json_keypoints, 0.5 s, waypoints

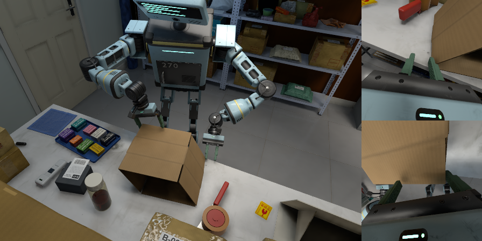R 513 -86 940, 4 29 -96, -10 -95 -29, 110. L 540 226 777, 87 -7 -49, -8 -100 -1, 35. Base. Camera 1326 134 1729, -74 -7 -67, -11 99 2
{"right": {"points": [507.5, -120.6, 1054.6, 518.9, -24.4, 958.5, 506.1, -148.2, 921.0]}, "left": {"points": [435.3, 233.6, 835.8, 537.4, 197.9, 777.0, 542.1, 253.2, 777.7]}, "base": [0.0, 0.0, 0.000]}

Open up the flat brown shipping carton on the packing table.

{"right": {"points": [517.4, -21.1, 1071.4, 528.7, 74.2, 974.4, 515.9, -49.9, 938.1]}, "left": {"points": [435.0, 232.5, 835.0, 536.7, 195.5, 776.0, 541.8, 251.2, 776.4]}, "base": [-0.1, -0.1, 0.000]}
